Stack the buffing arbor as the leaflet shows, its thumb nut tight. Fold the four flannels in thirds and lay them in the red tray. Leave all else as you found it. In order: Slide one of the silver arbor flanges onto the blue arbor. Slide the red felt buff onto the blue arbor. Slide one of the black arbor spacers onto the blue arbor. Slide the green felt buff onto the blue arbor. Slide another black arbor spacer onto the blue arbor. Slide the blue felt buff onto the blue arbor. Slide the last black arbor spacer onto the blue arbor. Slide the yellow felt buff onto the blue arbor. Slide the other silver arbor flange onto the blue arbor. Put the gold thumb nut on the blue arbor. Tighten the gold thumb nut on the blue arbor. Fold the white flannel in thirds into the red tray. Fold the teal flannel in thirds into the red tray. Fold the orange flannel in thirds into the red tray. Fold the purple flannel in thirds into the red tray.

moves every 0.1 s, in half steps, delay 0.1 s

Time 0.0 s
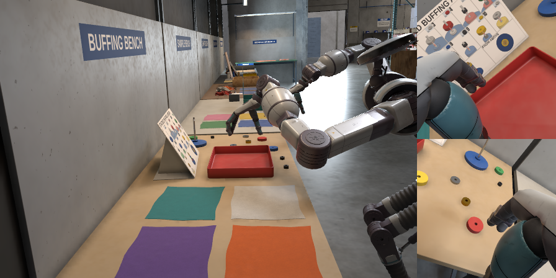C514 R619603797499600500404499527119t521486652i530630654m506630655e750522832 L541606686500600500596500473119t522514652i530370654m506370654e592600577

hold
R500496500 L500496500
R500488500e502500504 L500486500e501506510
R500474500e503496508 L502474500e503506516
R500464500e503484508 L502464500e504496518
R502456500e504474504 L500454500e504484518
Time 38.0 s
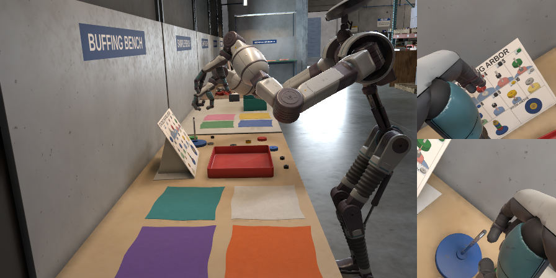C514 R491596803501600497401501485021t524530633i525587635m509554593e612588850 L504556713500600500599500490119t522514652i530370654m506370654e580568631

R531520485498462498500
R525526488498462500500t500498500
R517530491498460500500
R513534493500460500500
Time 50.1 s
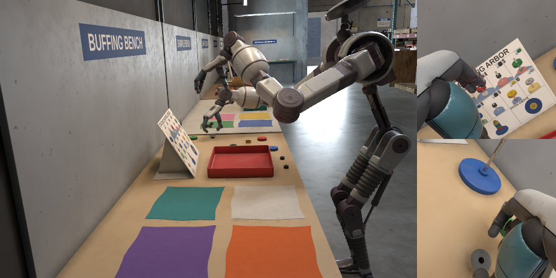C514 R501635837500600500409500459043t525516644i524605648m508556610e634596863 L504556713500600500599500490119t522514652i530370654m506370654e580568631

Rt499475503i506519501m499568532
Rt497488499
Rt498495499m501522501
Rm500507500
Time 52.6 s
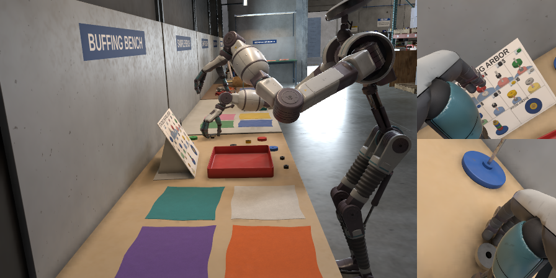C514 R501642838500600500409500459056t521519653i530595655m506596654e635598862 L504556713500600500599500490119t522514652i530370654m506370654e580568631

R500500500
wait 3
R500498500t500502500i500498500m500498500
Rt500505500i500494500m500495500
Rt500509500i500491500m500491500
Rt500511500i500489500m500490500
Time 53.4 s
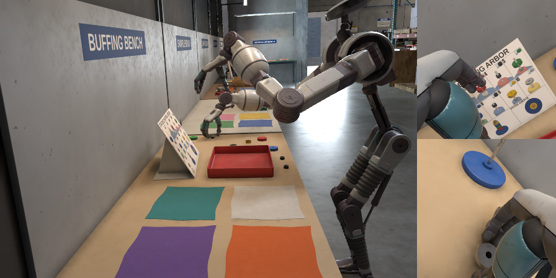C514 R501642838500600500409500459046t522524654i530591655m506591655e635598862 L504556713500600500599500490119t522514652i530370654m506370654e580568631

Rt500511500i500489500m500489500
Rt500510500i500494500m500495500
Rt500500499i500498499m500499499
Rt500505498i500496499m500499499
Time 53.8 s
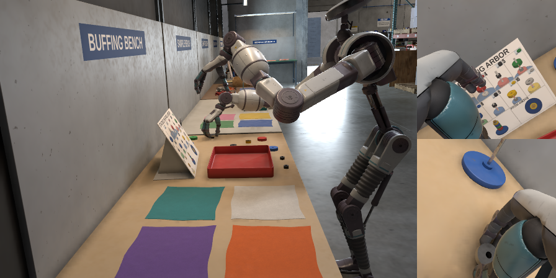C514 R501641838500600500409500459033t521531654i530584655m506584655e635598862 L504556713500600500599500490119t522514652i530370654m506370654e580568631

Rt501511497i500492498m500496499
Rt501515497i500490498m500495499
Rt501514497
Rt501515496i499490497m500495498
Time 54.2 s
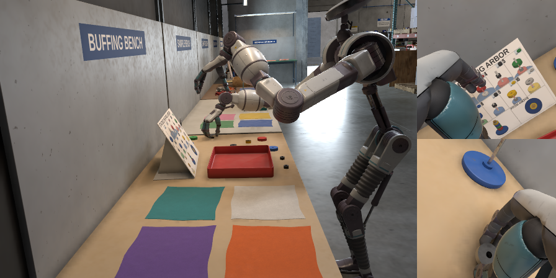C514 R501642838500600500409500459031t521532653i530582655m506584655e635598862 L504556713500600500599500490119t522514652i530370654m506370654e580568631

hold
Rt501514497
hold
hold
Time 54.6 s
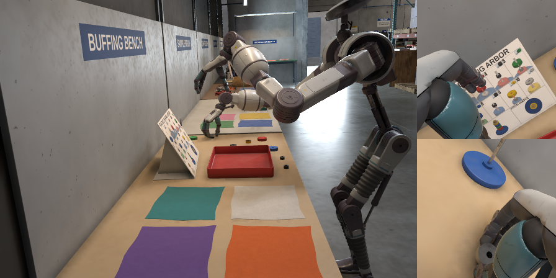C514 R501642838500600500409500459031t521532653i530582654m506583654e635598862 L504556713500600500599500490119t522514652i530370654m506370654e580568631

R500496500
R500494500
R500492500
R500492500
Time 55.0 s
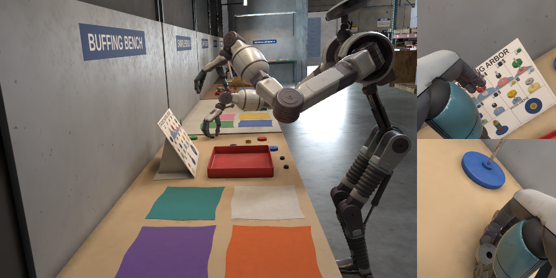C514 R501641838500600500409500459031t521532653i530582654m506583654e635598862 L504556713500600500599500490119t522514652i530370654m506370654e580568631

R500488500
R500486500
R500490500
hold
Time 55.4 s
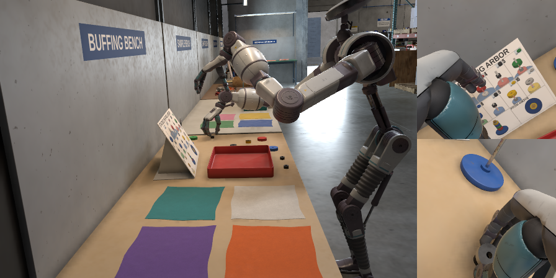C514 R501639838500600500409500459031t521532653i530582654m506583654e635598863 L504556713500600500599500490119t522514652i530370654m506370654e580568631

hold
R498488500500502500500
R496472498500504500500
R494450496500508500500
R493436493500510500500
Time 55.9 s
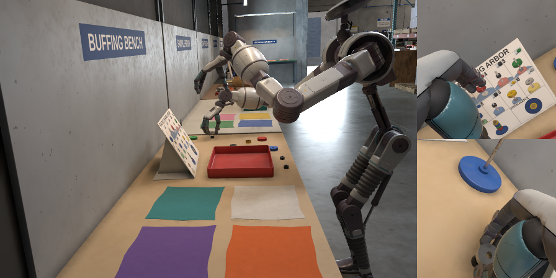C514 R500635837500600500408500461031t521532653i530582654m506583654e634596863 L504556713500600500599500490119t522514652i530370654m506370654e580568631

R487420489502512500500
R481414482500514500500
R474414474500516500500
R466420469500516500500
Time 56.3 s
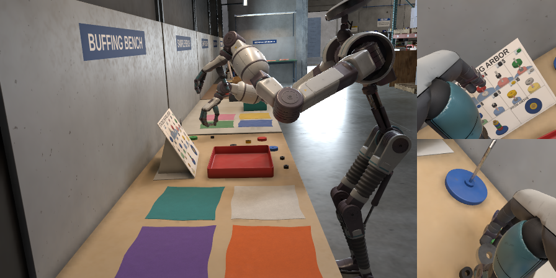C514 R497619835500600500405500470031t521532653i530582654m506583654e628592863 L504556713500600500599500490119t522514652i530370654m506370654e580568631

R457426460500516500500
R450436454500516500500
R444444449502516500500
R440452445502516500500
